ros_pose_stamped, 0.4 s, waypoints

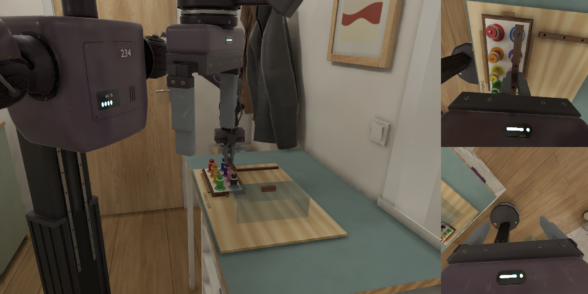R 465 -212 451, 0 0 -100, 0 -100 0, 110. L 214 500 111, 0 0 -100, 81 58 0, 13. Base. Camera 623 -545 559, -37 87 -34, 92 40 1
right_pose: {position: {x: 0.4654, y: -0.2118, z: 0.4507}, orientation: {x: -1.000, y: 0.000, z: 0.001, w: 0.000}}
right_gripper: {position: 0.1100}
left_pose: {position: {x: 0.2135, y: 0.5002, z: 0.1109}, orientation: {x: 0.458, y: 0.889, z: 0.000, w: 0.000}}
left_gripper: {position: 0.0127}
base: {forward: 0.0000, left: 0.0000, turn_left: 0.000}

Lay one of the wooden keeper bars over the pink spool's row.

right_pose: {position: {x: 0.4654, y: -0.2120, z: 0.4506}, orientation: {x: -1.000, y: 0.000, z: 0.000, w: 0.001}}
left_pose: {position: {x: 0.2129, y: 0.5005, z: 0.0958}, orientation: {x: 0.454, y: 0.891, z: -0.001, w: 0.000}}
left_gripper: {position: 0.0000}
